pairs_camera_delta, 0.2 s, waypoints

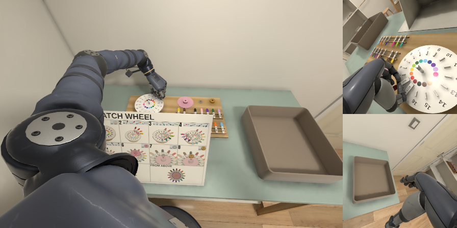R 422 53 249, 0 62 78, 68 -57 46, 96, tips 15 -12 123, 21 106 124, 4 106 125, -13 107 122, -28 104 102. L -75 -91 831, 0 63 78, -79 -48 39, 3, tips 17 -34 106, 18 -61 108, 7 -44 72, -10 -40 64, -21 -39 57. Base. Head 43 51. Camera 645, 0 -62 -78

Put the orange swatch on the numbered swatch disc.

L: position x=+5 y=-3 z=-9 rotation rx=+0.0 ry=-0.3 rz=-0.4 grip=+1 thumb thumb_x=+0 thumb_y=+0 thumb_z=+0 index index_x=+0 index_y=+0 index_z=+0 middle middle_x=+0 middle_y=+0 middle_z=+1 ring ring_x=+0 ring_y=+0 ring_z=+2 little little_x=+0 little_y=+0 little_z=+2 | base forward=+0 left=+0 turn_left=+0.0 | head pan=-0.1 tilt=+0.0
